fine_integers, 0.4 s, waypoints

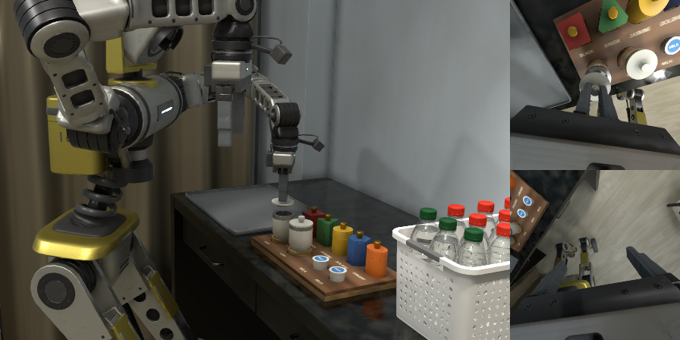R 304 -265 392, 0 0 -100, 0 -100 0, 110. L 347 240 141, 0 1 -100, 1 -100 -1, 15. Base. Camera 485 -1259 576, -14 96 -24, 99 14 2
30383,-26498,39176,-31410,4,-22,11000,34736,24001,14101,-31354,-79,53,1490,0,0,0

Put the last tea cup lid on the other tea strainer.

30367,-26488,39143,-31406,13,-11,11000,35093,23516,13401,-31359,-25,-8,1099,-26,19,-1
